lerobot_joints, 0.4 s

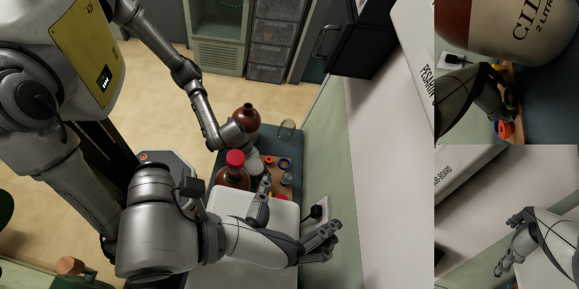R joints 14 24 25 143 38 -87 82, 555 -376 1128, 63 68 -37, 73 -69 -3, 104, tips 9 -10 133, 25 112 135, 7 113 135, -11 113 131. L joints 32 6 -66 80 0 -46 -3, 595 -131 695, 52 14 -84, -26 97 0, 42, tips 12 -11 134, 16 -91 135, 6 -47 81, -11 -43 71. Torso joints 728. Base. Camera 429 -480 1474, -2 53 -85, 100 0 -2
{"right_j1.pos": 13.6, "right_j2.pos": 24.0, "right_j3.pos": 25.4, "right_j4.pos": 142.8, "right_j5.pos": 37.8, "right_j6.pos": -87.4, "right_j7.pos": 81.7, "right_grip.pos": 100, "right_thumb_x.pos": 8.8, "right_thumb_y.pos": -9.9, "right_thumb_z.pos": 133.1, "right_index_x.pos": 24.9, "right_index_y.pos": 112.2, "right_index_z.pos": 134.9, "right_middle_x.pos": 6.5, "right_middle_y.pos": 112.7, "right_middle_z.pos": 135.4, "right_ring_x.pos": -11.4, "right_ring_y.pos": 113.1, "right_ring_z.pos": 131.4, "left_j1.pos": 31.8, "left_j2.pos": 6.4, "left_j3.pos": -65.7, "left_j4.pos": 79.6, "left_j5.pos": 0.2, "left_j6.pos": -46.3, "left_j7.pos": -3.0, "left_grip.pos": 40, "left_thumb_x.pos": 12.1, "left_thumb_y.pos": -11.1, "left_thumb_z.pos": 133.9, "left_index_x.pos": 16.4, "left_index_y.pos": -90.5, "left_index_z.pos": 135.3, "left_middle_x.pos": 6.4, "left_middle_y.pos": -47.4, "left_middle_z.pos": 80.5, "left_ring_x.pos": -10.9, "left_ring_y.pos": -43.5, "left_ring_z.pos": 71.5, "t1.pos": 727.6, "forward.pos": 0.0, "left.pos": 0.0, "turn_left.pos": 0.0}

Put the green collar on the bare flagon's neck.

{"right_j1.pos": 13.5, "right_j2.pos": 24.0, "right_j3.pos": 25.4, "right_j4.pos": 142.8, "right_j5.pos": 37.8, "right_j6.pos": -87.4, "right_j7.pos": 81.7, "right_grip.pos": 100, "right_thumb_x.pos": 8.8, "right_thumb_y.pos": -9.9, "right_thumb_z.pos": 133.1, "right_index_x.pos": 24.9, "right_index_y.pos": 112.2, "right_index_z.pos": 134.9, "right_middle_x.pos": 6.5, "right_middle_y.pos": 112.7, "right_middle_z.pos": 135.4, "right_ring_x.pos": -11.4, "right_ring_y.pos": 113.1, "right_ring_z.pos": 131.4, "left_j1.pos": 31.8, "left_j2.pos": 6.5, "left_j3.pos": -65.7, "left_j4.pos": 79.7, "left_j5.pos": 0.2, "left_j6.pos": -46.3, "left_j7.pos": -3.0, "left_grip.pos": 35, "left_thumb_x.pos": 13.1, "left_thumb_y.pos": -14.1, "left_thumb_z.pos": 133.9, "left_index_x.pos": 16.4, "left_index_y.pos": -86.0, "left_index_z.pos": 135.3, "left_middle_x.pos": 6.4, "left_middle_y.pos": -47.4, "left_middle_z.pos": 80.5, "left_ring_x.pos": -11.0, "left_ring_y.pos": -43.5, "left_ring_z.pos": 71.5, "t1.pos": 727.6, "forward.pos": 0.0, "left.pos": 0.0, "turn_left.pos": 0.0}
